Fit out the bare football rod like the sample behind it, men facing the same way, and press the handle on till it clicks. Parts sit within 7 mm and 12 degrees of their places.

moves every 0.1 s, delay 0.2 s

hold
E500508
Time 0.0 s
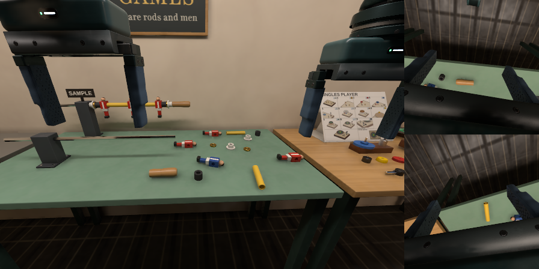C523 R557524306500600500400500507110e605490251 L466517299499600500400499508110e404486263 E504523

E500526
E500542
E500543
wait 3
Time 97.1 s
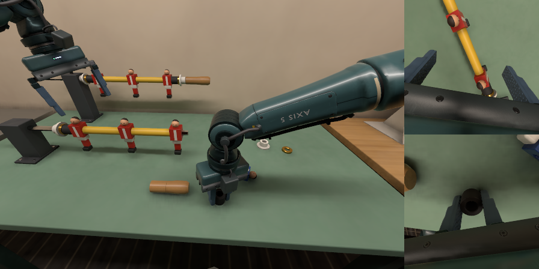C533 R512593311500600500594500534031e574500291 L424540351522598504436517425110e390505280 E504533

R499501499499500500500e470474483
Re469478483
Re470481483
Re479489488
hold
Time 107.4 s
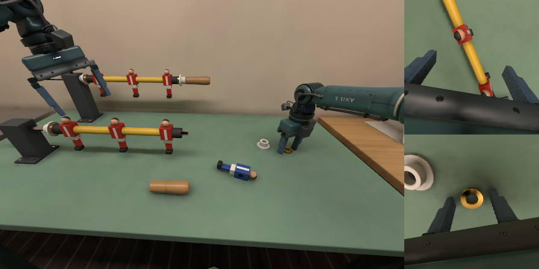C533 R581593362500600500594500533057e599523291 L424540351522598504436517425110e390505280 E504533

hold
R499502500
hold
hold
hold
hold
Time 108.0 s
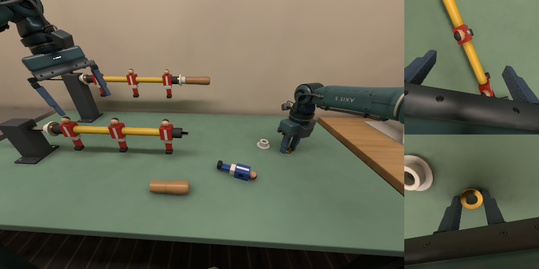C533 R581593362500600500594500533034e599523291 L424540351522598504436517425110e390505280 E504533

hold
R498491500500499503500
R496481499501499506500
R489477498502500510500
R479479496502499515500
R471484494502499518500
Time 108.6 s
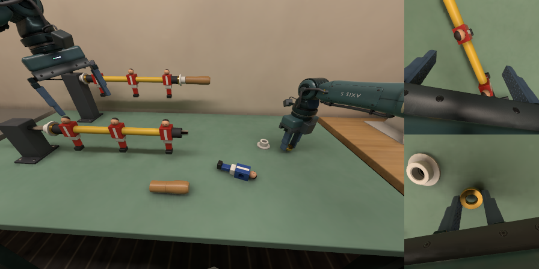C533 R579587362492600501594507534034e602522289 L424540351522598504436517425110e390505280 E504533

R468489493502499518500
R465494492502499518500
R463495492502499518500
R463495492502499518500
R463495491502499518500e508507495
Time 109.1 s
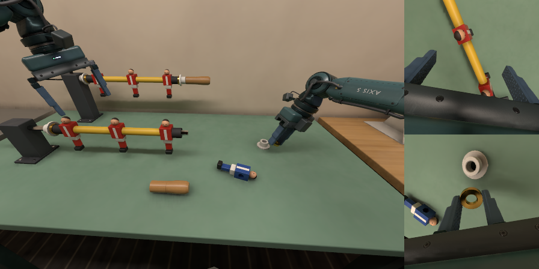C533 R561581358460591505586536537034e608525284 L424540351522598504436517425110e390505280 E504533

R463495491502499518500e508509495
R464494491502499518500
R466494491502499518500
R466493491502499518500
R466492491502499518500
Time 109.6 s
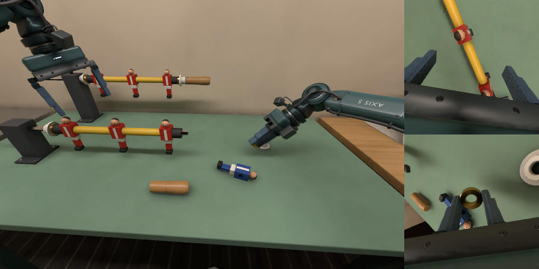C533 R541579354432573507569561540034e612531282 L424540351522598504436517425110e390505279 E504533

R468491491502499518500
R469490490502499518500
R469490491502499518500
R470490491503499518500
R470489491503498518500
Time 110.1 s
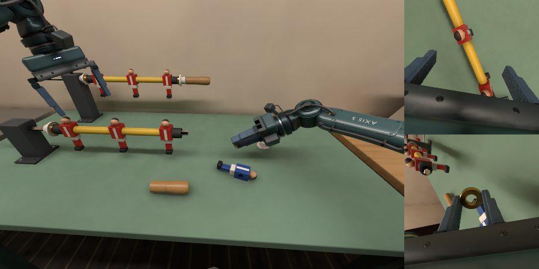C533 R523574349411546508545578544034e614541281 L424540351522598504436517425110e390505280 E504533

R470489491502498518500
R469489492502499518500
R468490493502499517500e489525506
R468491495502499516500
R472494498502499513500
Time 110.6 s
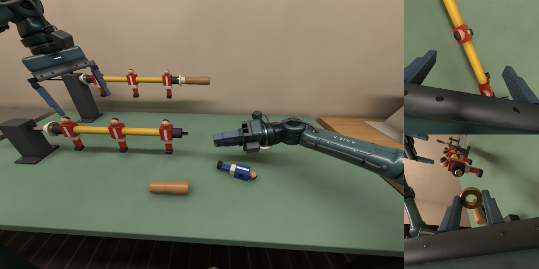C533 R506568345401514507516586548034e610555283 L424540351522598504436517425110e390505280 E504533

R478496499501500510500
R488498499500500505500
hold
hold
hold
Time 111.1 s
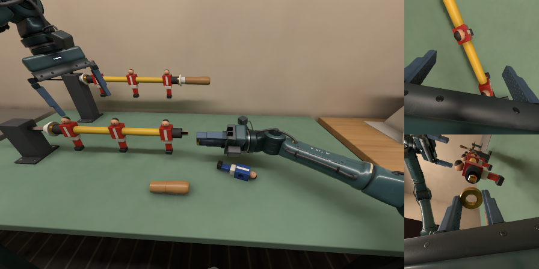C533 R497566344400499507503587550034e605563286 L424540351522598504436517425110e390505280 E504533

R495499508
R489497514
R487497514500499499500
R488498509
R490499505
R491500502
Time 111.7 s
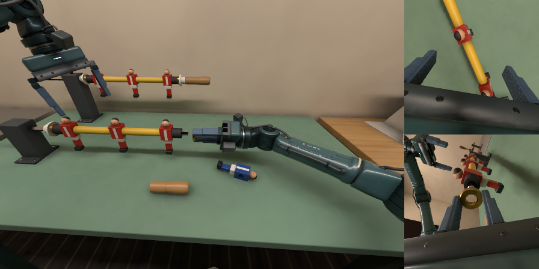C533 R493565349400500506503587550034e599562291 L424540351522598504436517425110e390505279 E504533

R489500501
R487500501
R485500501
R486500501
R491500501
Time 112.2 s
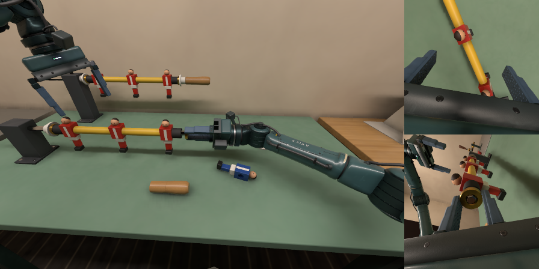C533 R486565350400500506503587550034e594562293 L424540351522598504436517425110e390505280 E504533

R495500501500500500520
hold
hold
hold
hold
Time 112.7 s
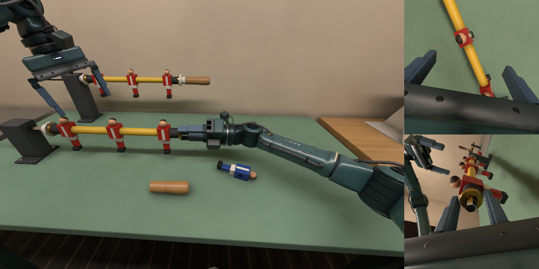C533 R483565350400500506503587550050e592562294 L424540351522598504436517425110e390505279 E504533

hold
R511500499500500498500
R521501499500500496497
R528502500501500491500
R529505502500500485500
